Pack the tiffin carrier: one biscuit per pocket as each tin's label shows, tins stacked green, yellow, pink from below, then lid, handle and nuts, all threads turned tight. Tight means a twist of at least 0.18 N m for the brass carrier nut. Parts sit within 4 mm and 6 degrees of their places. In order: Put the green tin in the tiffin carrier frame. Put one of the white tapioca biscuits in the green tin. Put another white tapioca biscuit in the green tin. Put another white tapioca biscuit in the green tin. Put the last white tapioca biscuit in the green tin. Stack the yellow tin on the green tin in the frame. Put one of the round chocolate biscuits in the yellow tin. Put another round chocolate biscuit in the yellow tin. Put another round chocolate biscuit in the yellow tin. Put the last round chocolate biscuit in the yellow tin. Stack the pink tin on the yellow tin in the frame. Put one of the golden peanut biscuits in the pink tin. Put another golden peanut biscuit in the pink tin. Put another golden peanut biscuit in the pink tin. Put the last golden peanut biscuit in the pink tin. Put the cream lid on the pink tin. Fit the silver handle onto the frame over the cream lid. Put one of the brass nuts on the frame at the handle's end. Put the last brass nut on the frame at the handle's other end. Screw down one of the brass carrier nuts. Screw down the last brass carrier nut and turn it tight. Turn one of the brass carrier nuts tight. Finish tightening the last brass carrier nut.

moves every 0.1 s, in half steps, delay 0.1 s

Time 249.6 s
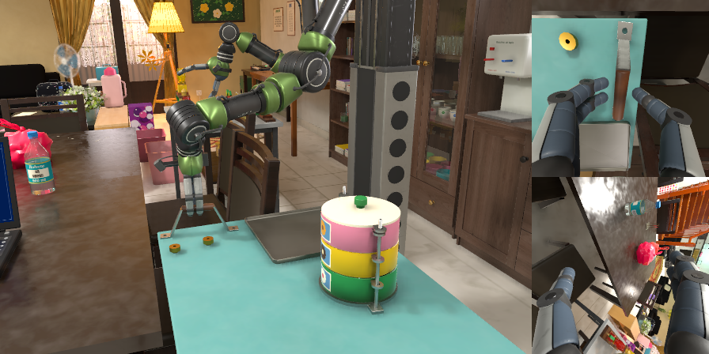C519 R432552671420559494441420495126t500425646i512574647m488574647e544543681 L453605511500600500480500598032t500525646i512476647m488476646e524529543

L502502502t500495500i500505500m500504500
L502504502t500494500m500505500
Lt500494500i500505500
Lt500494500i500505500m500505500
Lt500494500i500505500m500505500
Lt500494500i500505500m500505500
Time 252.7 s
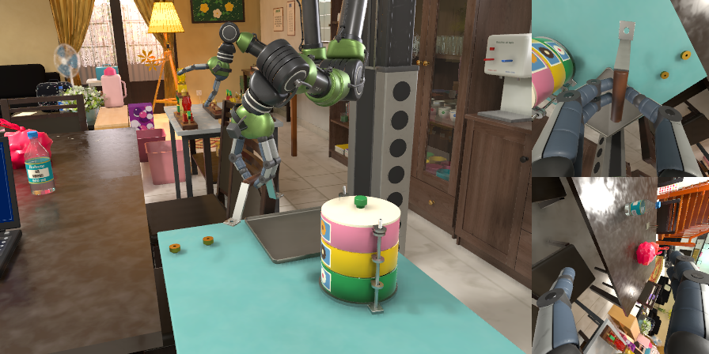C519 R433552671420559494441420495126t500425646i512574647m488574647e544543681 L495573467500600500411500546011t500513645i512484647m488484647e547534536

L600452441500450500500t500486494i500514494m500513494
L603452444498450500500
L609450447498450500500
L612450448498450500500
L619450447500450500500
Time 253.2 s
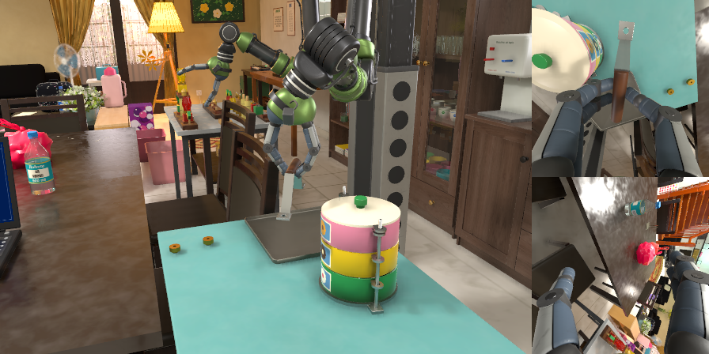C519 R433552671420559494441420495126t500425646i512574647m488574647e544543681 L515564456499600500401499515011t500513645i512485646m488484646e554534534

L621452448500450500500
L621460448500454500500
L616470451500458500500
L595488460500466498500
L570504473500476498500
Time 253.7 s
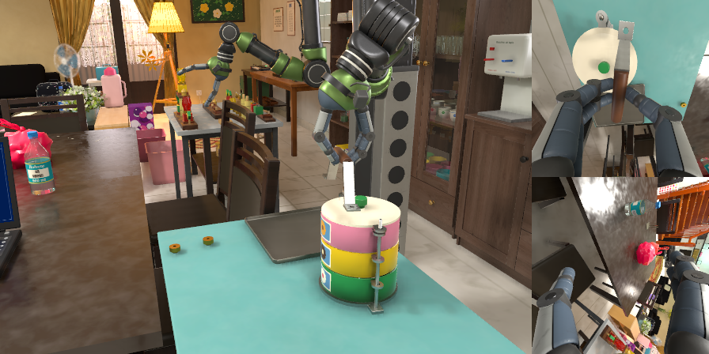C519 R433552671420559494441420495126t500425646i512574647m488574647e544543681 L537558446499600500401499485011t500513645i512485646m488484646e561532529

L540508485498486498500
hold
hold
hold
hold
L502502502500500498500
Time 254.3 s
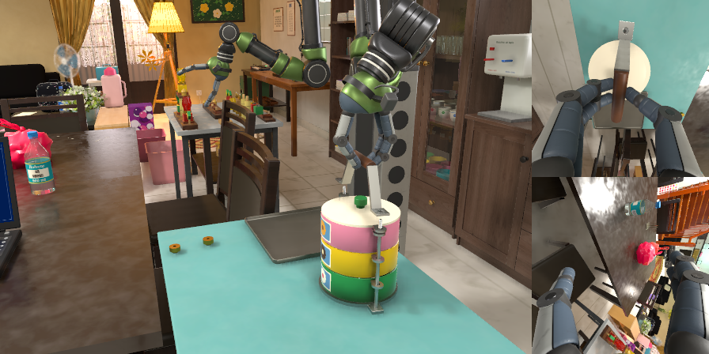C519 R432552671420559494441420495126t500425646i512574647m488574647e544543681 L542559444500600500402500479011t500513645i512485646m488484646e563532529

L502506502501500496500
L500508502501500494500
L500508502499502494500
L500510502
L502514502
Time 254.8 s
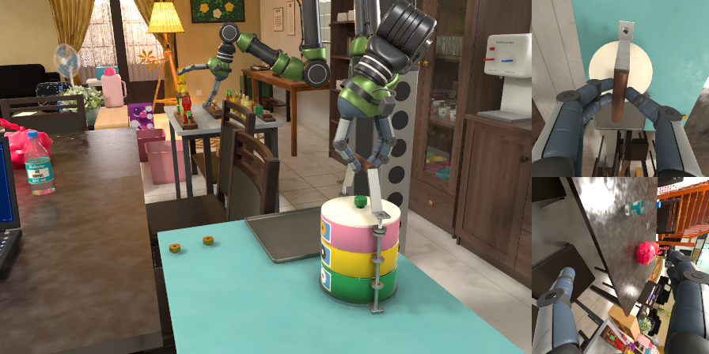C519 R432552671420559494441420495126t500425646i512574647m488574647e544543681 L542561444503600500402503479011t500513645i512485646m488484646e562532529

L502518502500500498500
L502518502
L502520502
L502518502
L501514504
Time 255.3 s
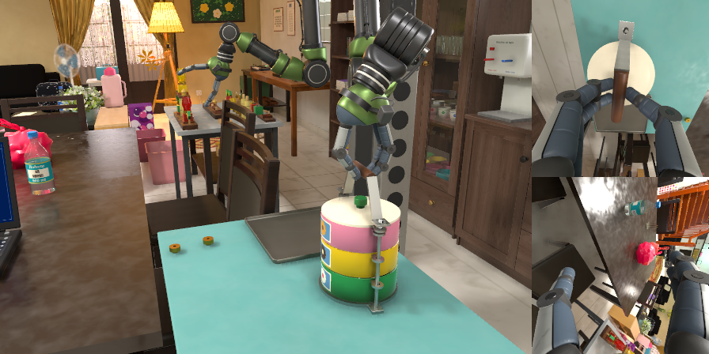C519 R433552671420559494441420495126t500425646i512574647m488574647e544543681 L542565444504600500402504479011t500513645i512485646m488484646e562533530

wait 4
Lt500493498i500507498m500507498
Lt500499500i500501500m500501500
Lt500501500i500499500m500498500
L502498502t500502500i500497500m500497500
Lt500503499i500496499m500496499
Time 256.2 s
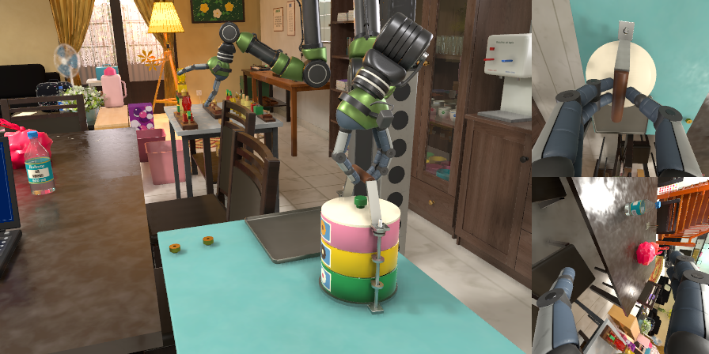C519 R433552671420559494441420495126t500425646i512574647m488574647e544543681 L542566444504600500402504479015t500515646i512483647m488482646e562533530

Lt500508500i500494500m500494500
Lt500508500i500496500m500496500
hold
hold
hold
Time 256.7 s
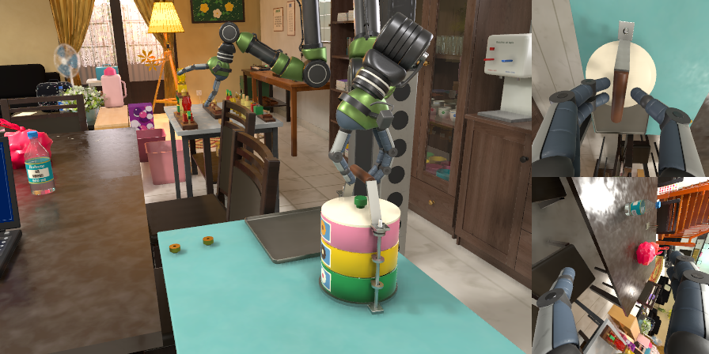C519 R433552671420559494441420495126t500425646i512574647m488574647e544543681 L542566444504600500402504479029t500524645i512478647m488477646e562533530

hold
Lm500500501
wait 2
L502478502t500503500i500496500m500497500
L499458504
L487434511
L470424522
L444430540
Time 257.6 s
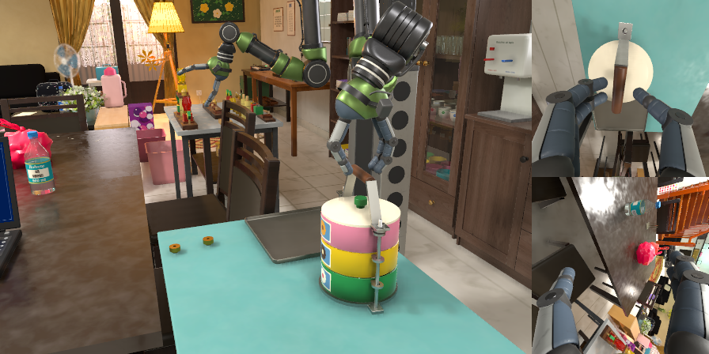C519 R433552671420559494441420495126t500425646i512574647m488574647e544543681 L540558445504600500402504479035t500527645i512474647m488474647e562532529

L419446557500500502500
L400476569
L390506575
L390534577
L392552576
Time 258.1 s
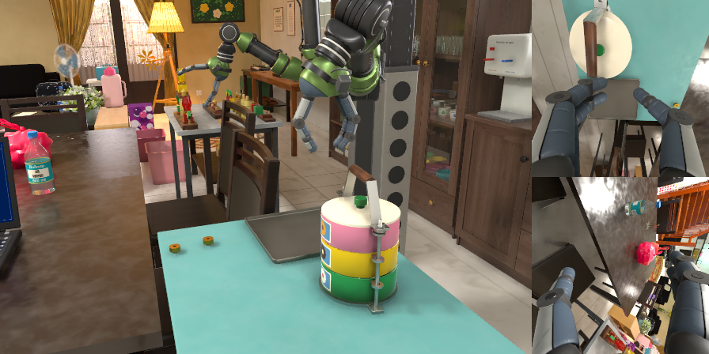C519 R432552671420559494441420495126t500425646i512574647m488574647e544543681 L522554456504600500402503479035t500527645i512474647m488474647e556535536

L395566572
L400574571502500502500
L402580570
L404582568499500504500
L405584566
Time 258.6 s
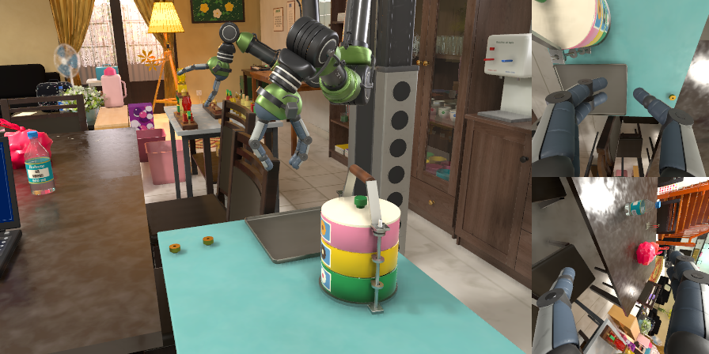C519 R432552671420559494441420495126t500425646i512574647m488574647e544543681 L502568469503600500402503479035t500527645i512474647m488474647e552539547

L405588565499500504500
L407588565
L410592563
L410592563
L410594563499500504500
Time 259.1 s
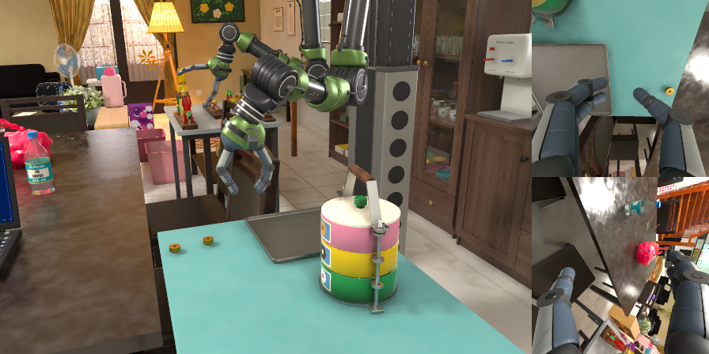C519 R432552671420559494441420495126t500425646i512574647m488574647e544543681 L484586481502600500402502479035t500527645i512474647m488474647e550540554

L410594562
L412596562
L417596557
L426594553
L444582540
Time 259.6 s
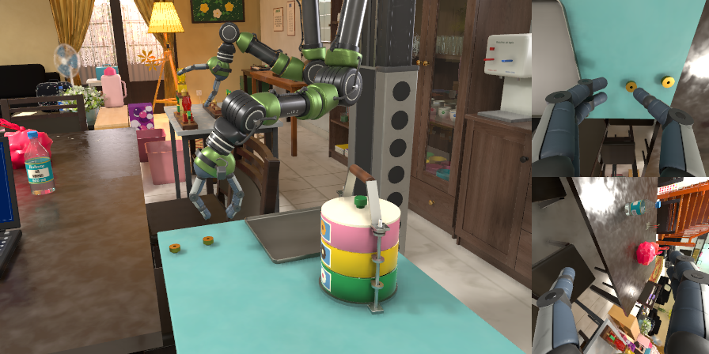C519 R432552671420559494441420495126t500425646i512574647m488574647e544543681 L467604492501600500402501479035t500527645i512474647m488474647e546540555

L461566528
L480542516
hold
hold
hold
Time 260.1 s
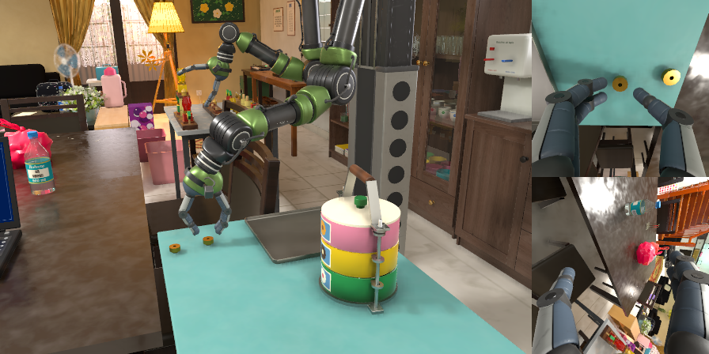C519 R432552671420559494441420495126t500425646i512574647m488574647e544543681 L462613495500600500402500479035t500527645i512474647m488474647e543539555

hold
L502512500
L500524498
L500532498
L502532498
L502522500
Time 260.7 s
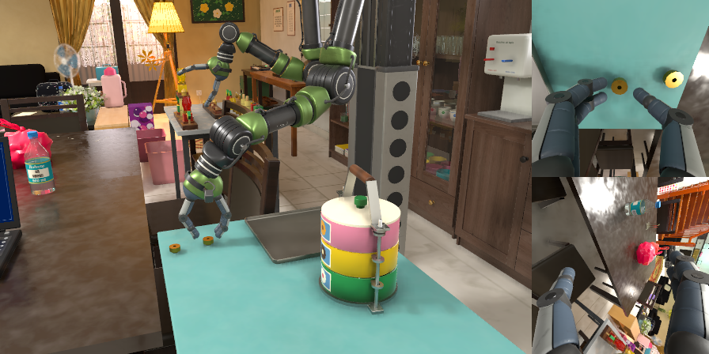C519 R432552671420559494441420495126t500425646i512574647m488574647e544543681 L462617495500600500402500479035t500527645i512474647m488474647e542538554

L502512500
hold
hold
hold
L502502502t500496500i500504500m500505500
Lt500495500i500505500
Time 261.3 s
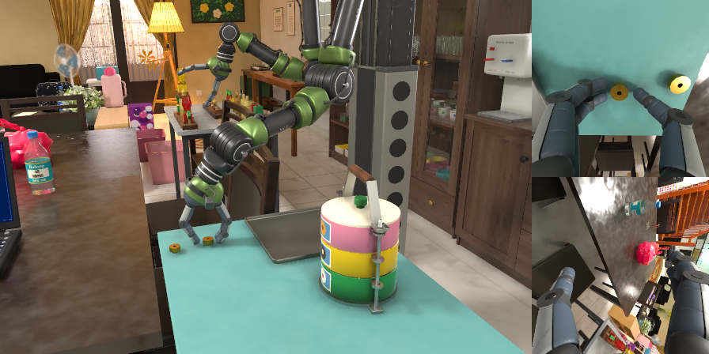C519 R432552671420559494441420495126t500425646i512574647m488574647e544543681 L462619495500600500402500479035t500527645i512474647m488474647e541538553

L502502502t500495500i500505500m500505500
Lt500495500i500505500m500506500
L502500500t500495500i500505500m500505500
Lt500495500i500505500m500506500
Lt500495500i500505500m500506500
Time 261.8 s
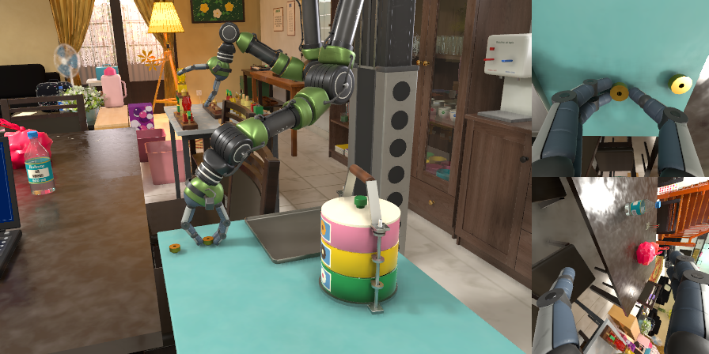C519 R432552671420559494441420495126t500425646i512574647m488574647e544543681 L462620495500600500402500479020t500519646i512481647m488482647e541538553

Lt500499500i500501500m500501500
Lt500491496i500506497m500506497
Lt500484492i500512495m500512494
Lt500479490i500516494m500517493
Lt500481491i500515494
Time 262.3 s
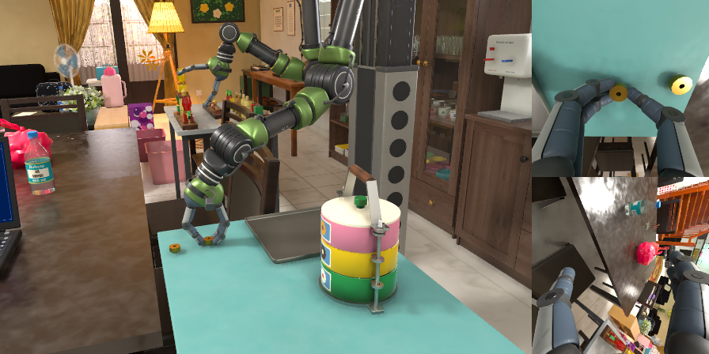C519 R432552671420559494441420495126t500425646i512574647m488574647e544543681 L462620495500600500402500479014t500515644i512484646m488484646e541538553

L502494500t500483492m500517493
L502478500
L505460495
L518442475500502502500
L534430450
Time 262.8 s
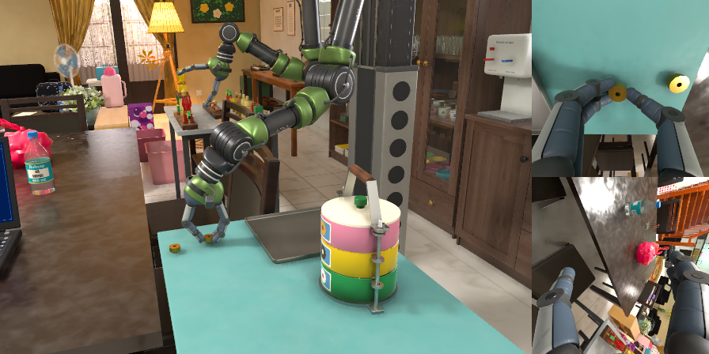C519 R432552671420559494441420495126t500425646i512574647m488574647e544543681 L462616494500600500402500479014t500515644i512484646m488484646e542538554

L552424424500504500500
L563424406500504500500
L570426393500506500500
L573430385500506500500
L576434382500508498500
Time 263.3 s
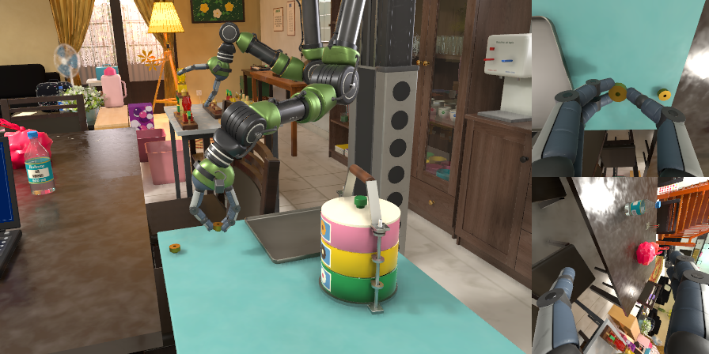C519 R433552671420559494441420495126t500425646i512574647m488574647e544543681 L472603479499600500402499482014t500515644i512484646m488484646e544537548

L578436382
L580436383500508498500
L580438383
L582438385500508500500
L584438386498508500500
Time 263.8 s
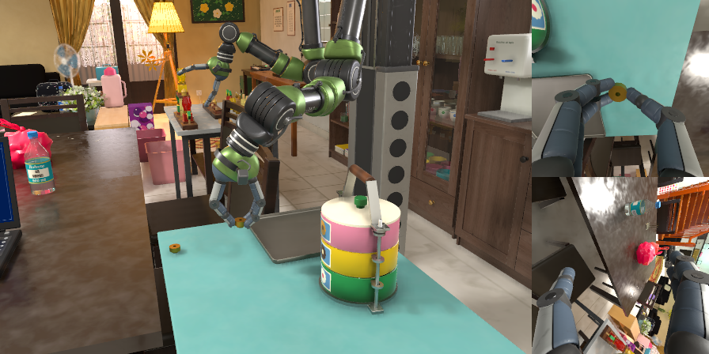C519 R432552671420559494441420495126t500425646i512574647m488574647e544543681 L487591456500600500401500486014t500515644i512484646m488484646e545532534

L589438389498508500500
L592436394498506500500
L599436400500506500500
L603436407500506500500
L613436417500508500500
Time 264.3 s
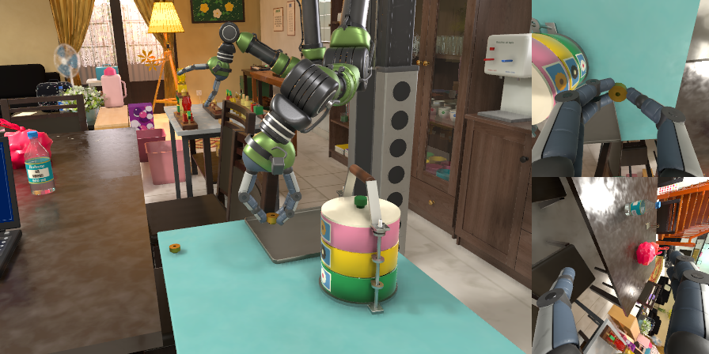C519 R432552671420559494441420495126t500425646i512574647m488574647e544543681 L504580435500600500400500491014t500515644i512484646m488484646e548523518

L620438431
L630440452498506500500
L637446474500506498500t500484493m500518492
L641458491500506498500
L637470501
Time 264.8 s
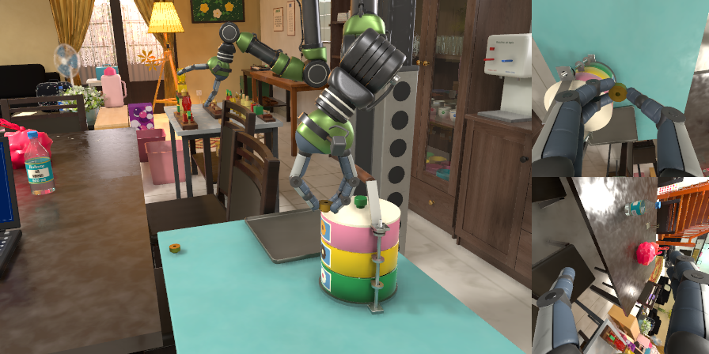C519 R433552671420559494441420495126t500425646i512574647m488574647e544543681 L528569424500600500400500495014t500515644i512484646m488484646e558519511

L610494505500504500500
L579512506
L544516504
hold
hold
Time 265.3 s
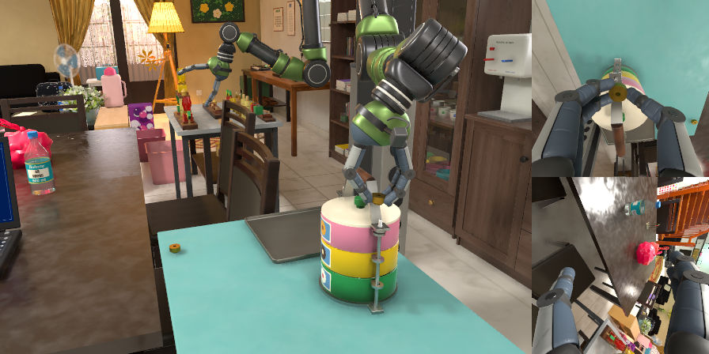C519 R433552671420559494441420495126t500425646i512574647m488574647e544543681 L545569424500600500400500498014t500515644i512484646m488484646e564520511

L503500503
hold
hold
hold
L499508504499500494500
L497518503500500490500
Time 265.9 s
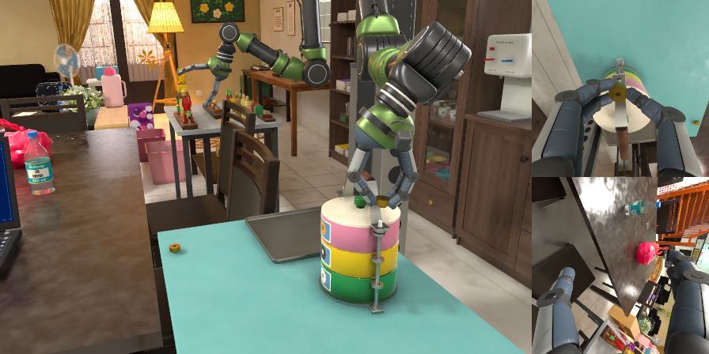C519 R433552671420559494441420495126t500425646i512574647m488574647e544543681 L546570424501600500400501498014t500515644i512484646m488484646e564520511

L497528505501502488500
L497532503500500490500
L499528504
L502524502501500496500t500484494i500516494
L502520502
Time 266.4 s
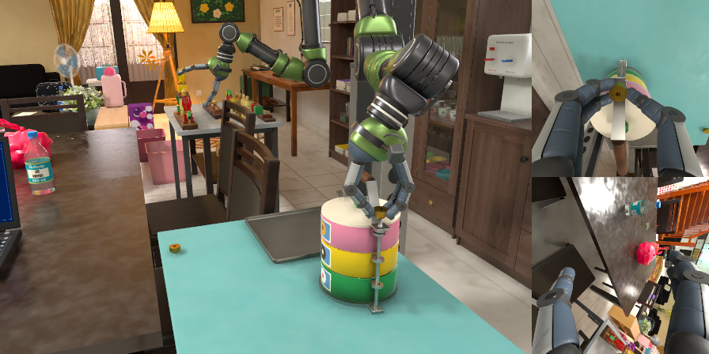C519 R432552671420559494441420495126t500425646i512574647m488574647e544543681 L545575425507600500400507498014t500515644i512484646m488484646e563520511

L502516502
L502512502
hold
hold
hold
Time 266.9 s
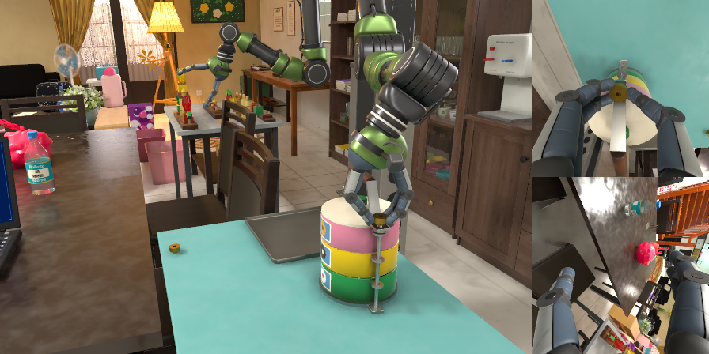C519 R433552671420559494441420495126t500425646i512574647m488574647e544543681 L545578425507600501400507498014t500516645i512485646m488485646e562519511

hold
Lt500487495i500511495m500513495
Lt500496499i500504499m500504499
Lt500501500i500499500m500499500
Lt500502500i500498500m500498500
Lt500503500i500497500m500497500
Lt500504500i500496500m500497500
L501496504t500506500i500494500m500494500
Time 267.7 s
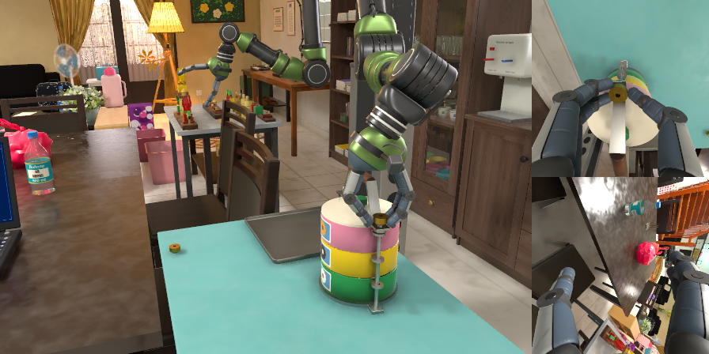C519 R432552671420559494441420495126t500425646i512574647m488574647e544543681 L545578425507600501400507498022t500520645i512481646m488481646e562519511

hold
hold
Lt500502500
hold
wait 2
L502478502t500502500i500498500m500498500
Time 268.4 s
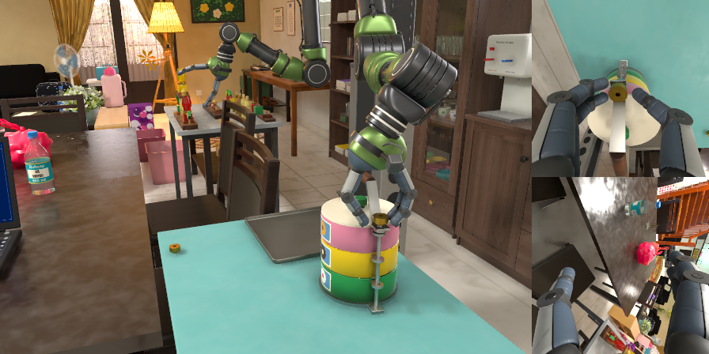C519 R433552671420559494441420495126t500425646i512574647m488574647e544543681 L545578425507600501400507498032t500525645i512476646m488476646e562519511

L498456502
L474438498
L446432494
L408440489500500502500
L382452487
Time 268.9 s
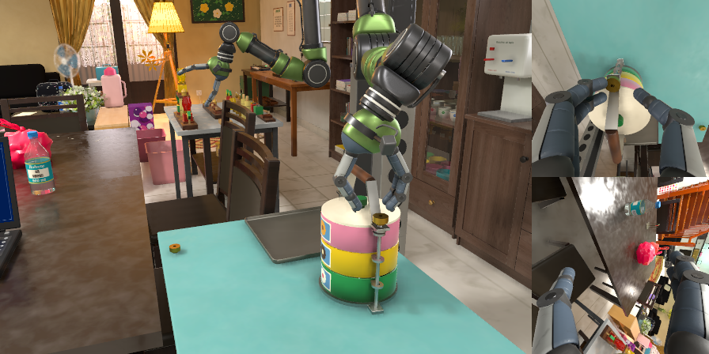C519 R433552671420559494441420495126t500425646i512574647m488574647e544543681 L539569424507600501400507498036t500527645i512474646m488474646e560518510

L362468493
L355484504500500502500
L357502523
L361520544499500504500
L369532562
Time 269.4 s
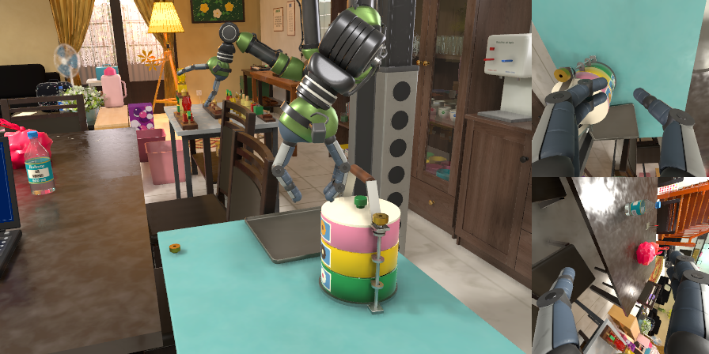C519 R432552671420559494441420495126t500425646i512574647m488574647e544543681 L512566424506600501400506498036t500527645i512474646m488474646e548515508

L376542574499498504500
L384548584499498504500
L389554590
L394558595499500504500
L398560598499500504500
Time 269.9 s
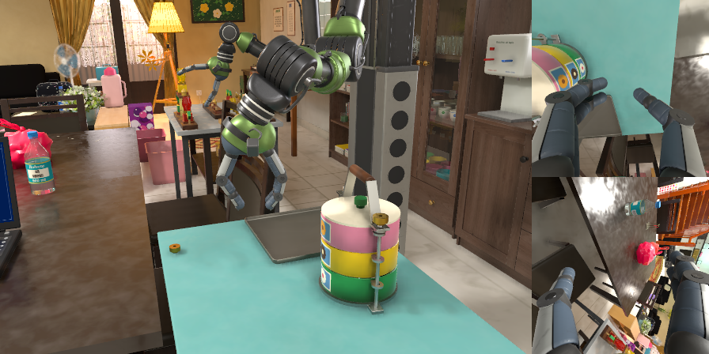C519 R432552671420559494441420495126t500425646i512574647m488574647e544543681 L489576439504600500400504497036t500527645i512474646m488474646e540521518

L403560601
L405562603499500504500
L408564604
L408566604499500504500
L408566604
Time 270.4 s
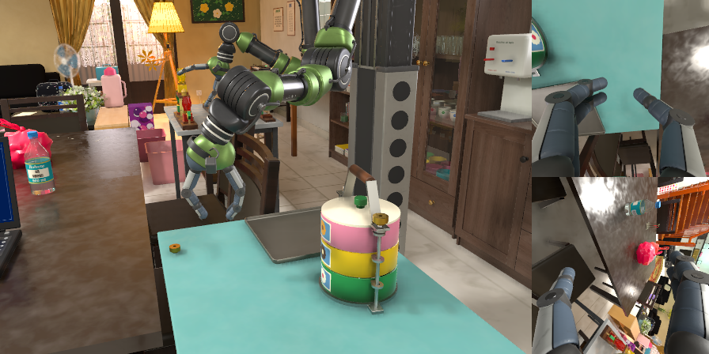C519 R432552671420559494441420495126t500425646i512574647m488574647e544543681 L470588458503600500400503497036t500527645i512474646m488474646e535527530

L410570605499500504500
L411570603
L413574601
L417576596
L422576589499500504500
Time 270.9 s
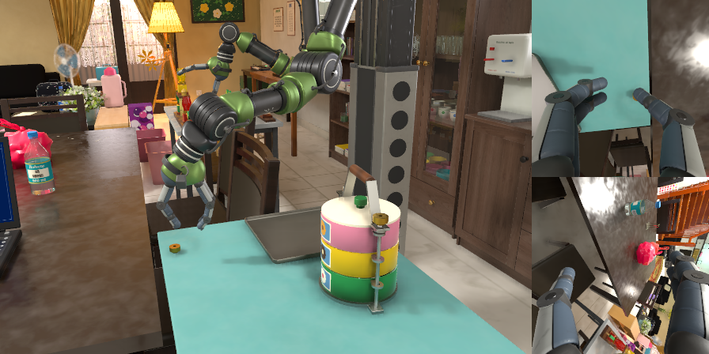C519 R432552671420559494441420495126t500425646i512574647m488574647e544543681 L453602477502600500400502497036t500527645i512474646m488474646e529529538

L438568572
L457558552
L477538530
hold
hold
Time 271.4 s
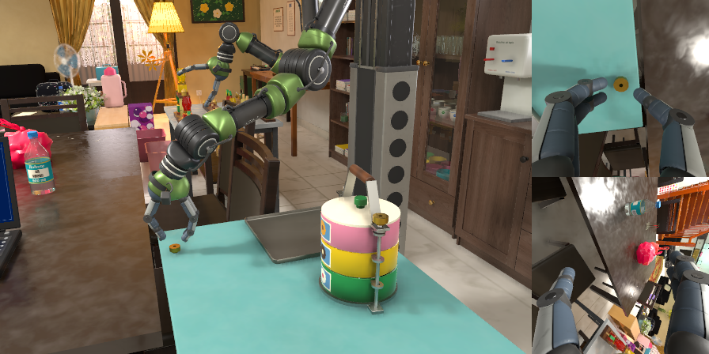C519 R432552671420559494441420495126t500425646i512574647m488574647e544543681 L444613486500600499400500497036t500527645i512474646m488474646e524527539

hold
L502498502
hold
L502500502
L500510500
L500522498
L500530498
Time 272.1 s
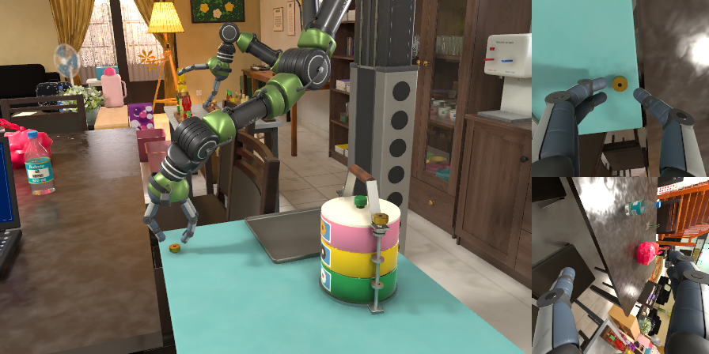C519 R432552671420559494441420495126t500425646i512574647m488574647e544543681 L444614486500600499400500497036t500527645i512474646m488474646e523526539

L502532498
L502524500
hold
hold
hold
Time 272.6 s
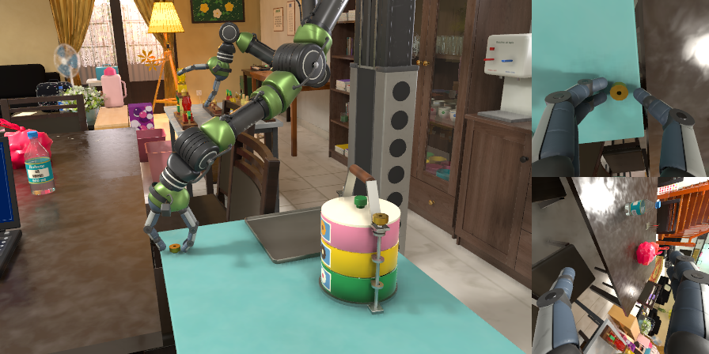C519 R432552671420559494441420495126t500425646i512574647m488574647e544543681 L444619486500600500400500497036t500527645i512474646m488474646e520523536

hold
hold
L502500502t500496500i500504500m500505500
L502502502
Li500504500m500505500
Lt500496500i500504500m500505500
